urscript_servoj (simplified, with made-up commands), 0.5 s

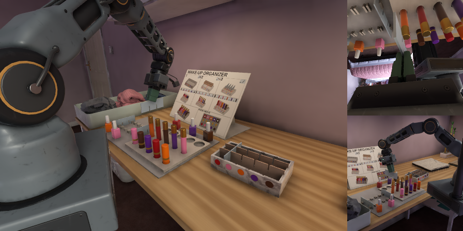R joints -45 47 76 10 80 20, 377 365 185, -39 -15 -91, 35 -94 0, 2. Torso joints 517. Base. Camera 196 -352 358, 34 88 -33, 93 -38 -5
servoj([-0.7875, 0.8164, 1.3323, 0.1791, 1.3946, 0.3573])
rq_move(251)
set_torso([0.517])
set_base([0.000, 0.000, 0.0000])

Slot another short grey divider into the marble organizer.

servoj([-0.5585, 0.7437, 1.4516, 0.0797, 1.3746, 0.1490])
rq_move(255)
set_base([0.000, 0.000, -0.0001])
